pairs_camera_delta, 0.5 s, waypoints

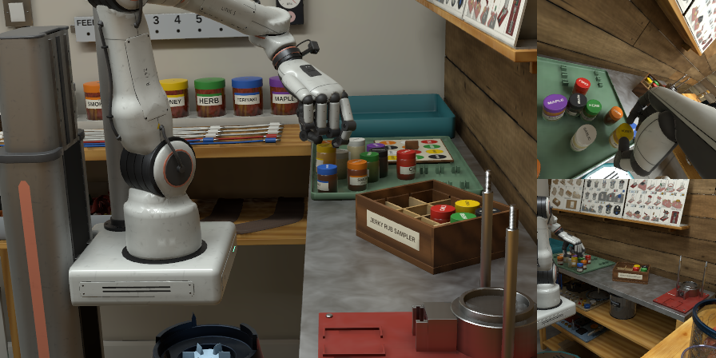R 123 -66 1801, 8 97 21, 64 12 -76, 19, tips 24 38 155, 24 94 157, 9 62 97, -14 58 87, -30 57 79. Base. Camera 509, -4 -96 -26

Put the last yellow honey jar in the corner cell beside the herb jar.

position x=+18 y=-36 z=-78 rotation rx=+0.5 ry=+0.0 rz=+0.0 grip=-15 thumb thumb_x=+1 thumb_y=+12 thumb_z=-4 index index_x=+2 index_y=-12 index_z=-5 middle middle_x=+0 middle_y=+0 middle_z=-2 ring ring_x=+0 ring_y=+1 ring_z=-2 little little_x=+0 little_y=+0 little_z=-2 | base forward=+0 left=+0 turn_left=+0.0
